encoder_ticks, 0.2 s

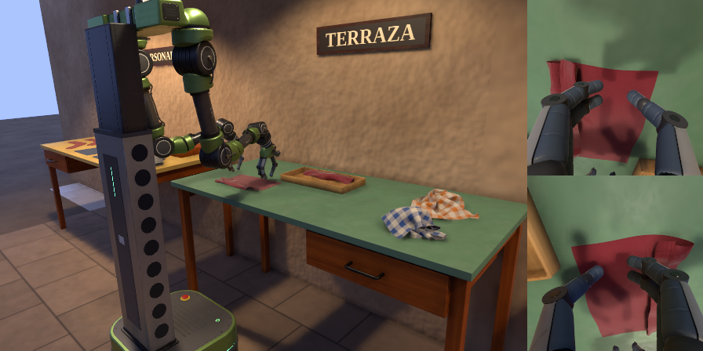R joints -17 7 98 -11 -70 -163, 545 -92 858, -6 0 -100, -100 -1 6, 33, tips 0 -25 145, 12 25 146, -12 24 147. L joints -11 4 101 -10 -70 -164, 537 147 857, -6 0 -100, 100 7 -6, 33, tips 0 26 146, 12 -25 146, -12 -24 146. Torso joints 660. Base. Camera -742 -1417 1355, 67 70 -26, 72 -70 -4
1850,2131,3158,1928,1255,198,33,0,-25,145,12,25,146,-12,24,147,1920,2098,3197,1934,1250,179,33,0,26,146,12,-25,146,-12,-24,146,660,0,0,2048

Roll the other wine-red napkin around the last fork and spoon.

1857,2153,3112,1931,1315,181,33,0,-25,145,12,25,146,-12,25,147,1925,2120,3152,1939,1309,164,33,0,26,146,12,-25,147,-12,-25,147,660,0,0,2048
